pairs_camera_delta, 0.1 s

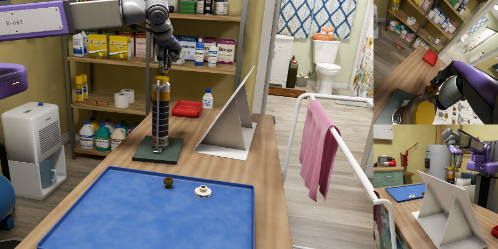R -78 -190 1144, -4 94 34, 29 -32 90, 19, tips 15 30 122, 24 63 123, 7 64 123, -8 28 65, -17 31 57. Base. Camera 503, 5 -94 -34

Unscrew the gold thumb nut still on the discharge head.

position x=+0 y=+0 z=+0 rotation rx=+0.3 ry=-2.4 rz=-0.5 grip=-15 thumb thumb_x=+1 thumb_y=+15 thumb_z=-5 index index_x=-1 index_y=-8 index_z=-2 middle middle_x=+0 middle_y=-6 middle_z=-3 ring ring_x=+0 ring_y=+0 ring_z=-2 little little_x=+0 little_y=+0 little_z=+1 | base forward=+0 left=+0 turn_left=+0.0
